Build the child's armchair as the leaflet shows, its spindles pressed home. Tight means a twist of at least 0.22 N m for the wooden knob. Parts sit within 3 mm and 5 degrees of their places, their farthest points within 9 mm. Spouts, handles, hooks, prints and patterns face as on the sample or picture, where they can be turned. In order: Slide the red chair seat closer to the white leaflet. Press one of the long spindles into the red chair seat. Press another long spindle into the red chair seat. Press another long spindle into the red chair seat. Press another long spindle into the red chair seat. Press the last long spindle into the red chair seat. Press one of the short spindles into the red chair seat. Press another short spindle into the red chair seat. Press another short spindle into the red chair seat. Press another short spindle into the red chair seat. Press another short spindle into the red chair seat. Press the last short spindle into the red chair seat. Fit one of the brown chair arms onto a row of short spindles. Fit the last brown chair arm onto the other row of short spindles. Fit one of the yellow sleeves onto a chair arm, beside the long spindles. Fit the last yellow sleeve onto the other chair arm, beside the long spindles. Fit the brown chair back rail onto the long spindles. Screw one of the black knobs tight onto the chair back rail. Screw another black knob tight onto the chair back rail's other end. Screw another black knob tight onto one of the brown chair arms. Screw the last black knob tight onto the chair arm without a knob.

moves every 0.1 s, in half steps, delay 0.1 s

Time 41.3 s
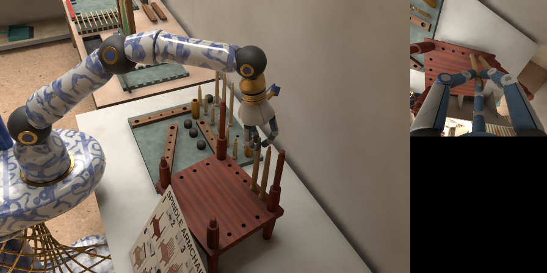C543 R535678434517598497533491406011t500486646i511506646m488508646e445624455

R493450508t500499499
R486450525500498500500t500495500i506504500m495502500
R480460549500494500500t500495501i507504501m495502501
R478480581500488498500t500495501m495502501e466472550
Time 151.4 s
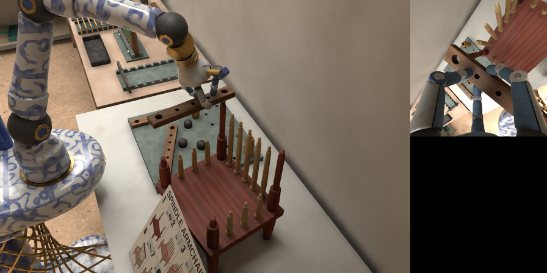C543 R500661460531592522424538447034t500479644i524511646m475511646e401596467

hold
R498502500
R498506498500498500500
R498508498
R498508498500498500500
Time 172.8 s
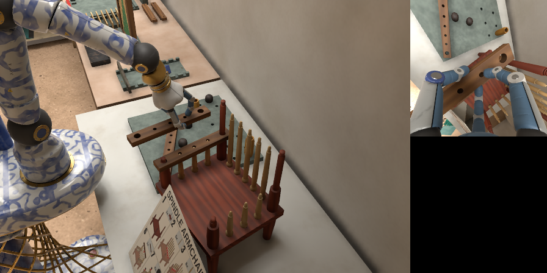C543 R484679460532592521586482453034t500472646i517509644m476514647e390591450

R553444406498496500500e557514540
R563452412498496500500i502500501
R573462413500498500500
R584474418
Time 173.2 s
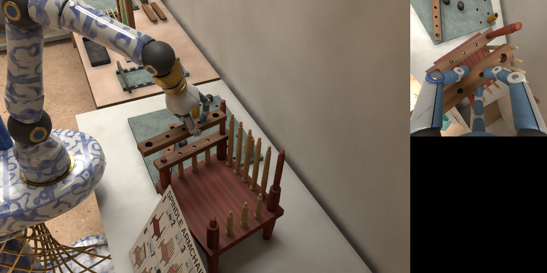C543 R498667437530593522588482456034t500472646i517509644m476514647e407596457

R592482423
R596484425
R598484427
R593486429
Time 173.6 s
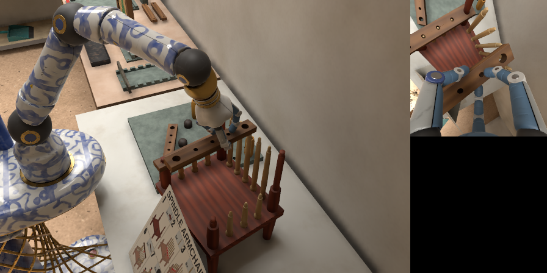C543 R517663422530593522588482456035t500472646i518509644m476514647e432610450

R583492436
R562496452
R540500469
R521500486
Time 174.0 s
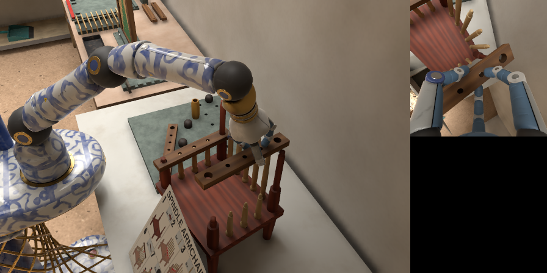C543 R532662409530593521588482456035t500472646i518509644m476514647e446626433

R508502497
R502500500500500498500i500501500m508490496
hold
hold
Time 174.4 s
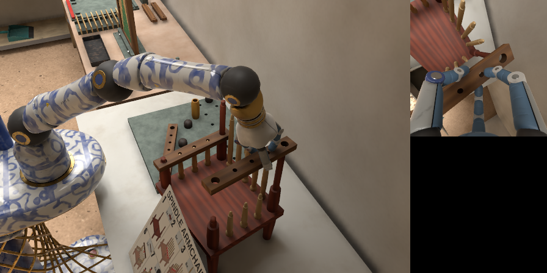C543 R534662408531593522588481456035t500472646i518510644m476514647e446627432

hold
R498500500
R496504498502502498500
R496508498
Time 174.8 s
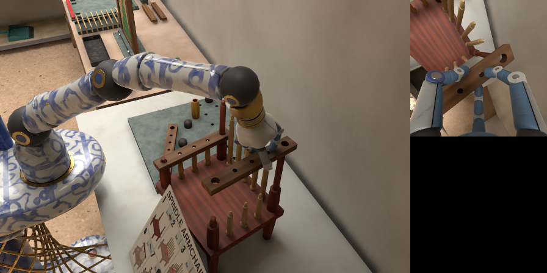C543 R534663408532592522587481455035t500472646i518510644m476514647e446626433

R496510498
R498512498
R498514500
R498514500
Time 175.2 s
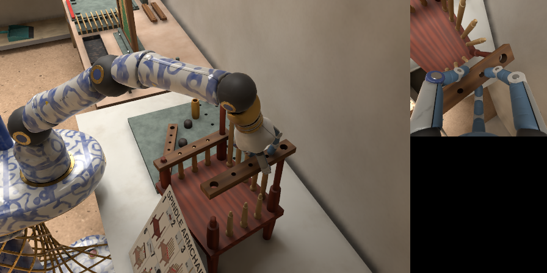C543 R533666407532592522587481455035t500472646i518510644m476514647e445625434

R500512500
R500508498
R502504498
R500502500
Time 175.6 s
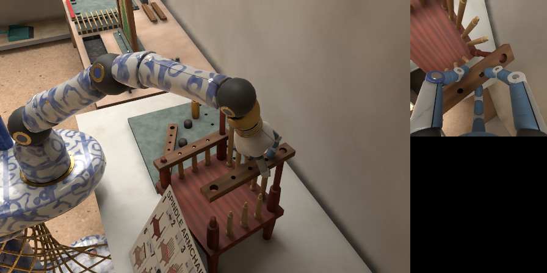C543 R534668407532592522587481455035t500472646i518510644m476514647e445625435

R500502502
R498500504
R498502502
R498502500
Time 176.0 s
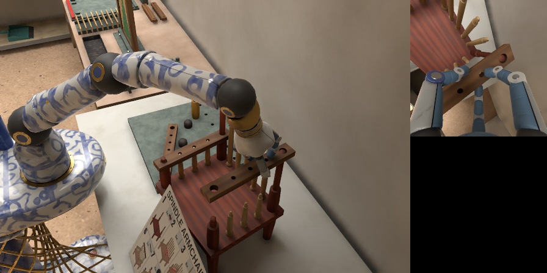C543 R533668408532592522587481455035t500472646i518510644m476514647e445625436

R498502498
R500502498
R500502500
R500502502
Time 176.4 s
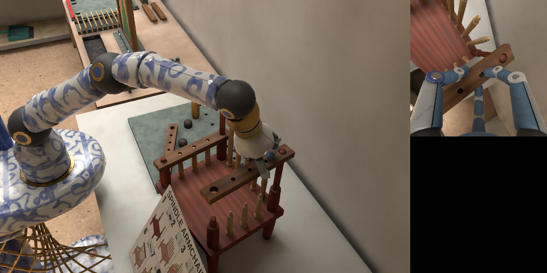C543 R533669407532592522587481455035t500472646i518510644m476514647e445625436

R500502500
R500500500
hold
hold
R498508500e503504508
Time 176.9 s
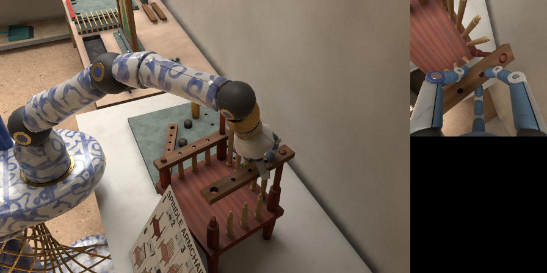C543 R534669408532592522587481455035t500472646i518510644m476514647e445625436

R498518500e505504510
R500528500e503502510
R500536500
R498540500
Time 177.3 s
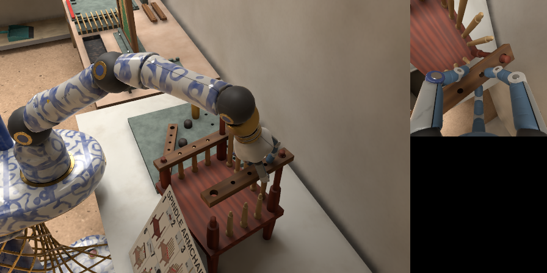C543 R533676407532592522587481455035t500472646i518510644m476514647e446625438

R498540500
R500540500
R500540500
R498538500498500502500
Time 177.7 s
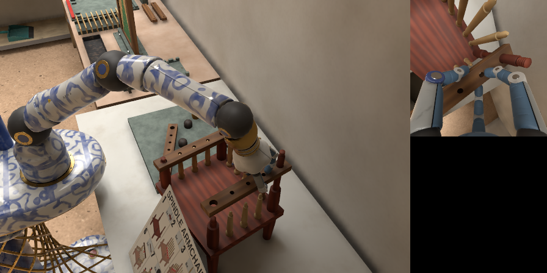C543 R533684407532592522587481455035t500472646i518510644m476514647e447626440

R498532500
R500522502
R500514500
hold
